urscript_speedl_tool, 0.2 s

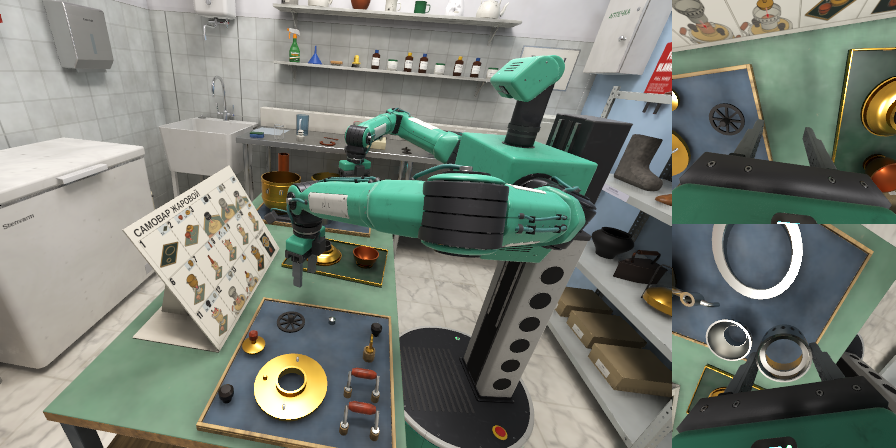R 94 414 1120, 1 100 1, 89 -1 45, 73. L -42 469 650, 0 100 1, 43 -1 90, 58. Base. Camera 541, 3 44 90, 100 -8 0

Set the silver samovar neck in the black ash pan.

speedl(in_tool([-0.181, -0.187, 0.000, 0.02, -0.01, 0.45]), a=5) # right
rq_move(108) # right
speedl(in_tool([-0.064, -0.251, 0.029, 0.04, -0.02, -0.09]), a=5) # left
rq_move(121) # left
set_base([0.000, 0.000, 0.00])
